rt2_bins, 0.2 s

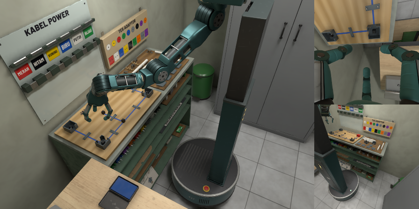R 437 492 1069, 19 19 -96, -76 65 -2, 68, tips 0 -44 152, 37 21 152, -35 20 152. Base. Camera -208 988 1823, 38 -62 -68, -88 -47 -6

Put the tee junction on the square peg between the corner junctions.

0 133 104 129 163 134 88 125 128 127 129 129 128 129 126 129 129 128 128 128
